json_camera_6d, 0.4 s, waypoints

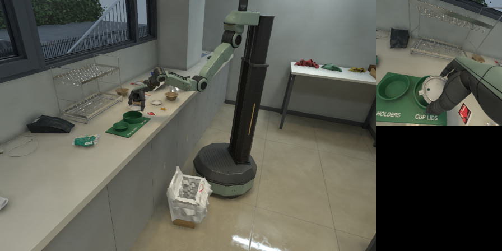R -332 -121 1537, -23 95 19, -81 -30 50, 60, tips 20 0 149, 19 106 150, 8 52 83, -14 49 74. Base. Camera 1534, 4 -88 -47
{"arm": {"position": [-0.332, -0.121, 1.537], "rotation": [-0.536, 0.037, -0.843, -0.811, -0.299, 0.502], "gripper": 0.060, "thumb": [0.020, 0.000, 0.149], "index": [0.019, 0.106, 0.150], "middle": [0.008, 0.052, 0.083], "ring": [-0.014, 0.049, 0.074]}, "base": [0.000, 0.000, 0.000]}

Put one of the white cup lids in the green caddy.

{"arm": {"position": [-0.359, -0.095, 1.549], "rotation": [-0.532, 0.029, -0.846, -0.811, -0.303, 0.500], "gripper": 0.045, "thumb": [0.020, 0.003, 0.150], "index": [0.019, 0.102, 0.150], "middle": [0.008, 0.052, 0.083], "ring": [-0.014, 0.049, 0.075]}, "base": [0.000, 0.000, 0.000]}
